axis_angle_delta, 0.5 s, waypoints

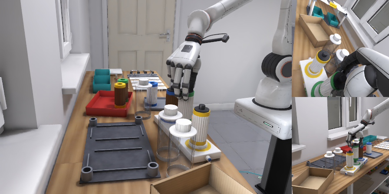R 530 2 195, 0 0 -100, 81 59 0, 48, tips 21 31 177, 34 101 178, 9 100 178, -14 61 80, -31 59 72. Base. Camera 1004 759 484, -35 -87 -33, -93 37 3

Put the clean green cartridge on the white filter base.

position: 0.0 0.0 -2.6; rotation: 0.01 0.08 -1.00 0.4; gripper: 3.4; thumb: 0.3 3.2 -0.8; index: -0.2 -1.6 -0.4; middle: -0.1 -1.6 -0.5; ring: 0.0 0.0 0.0; little: 0.1 0.0 0.1
base: 0.1 -0.1 0.0
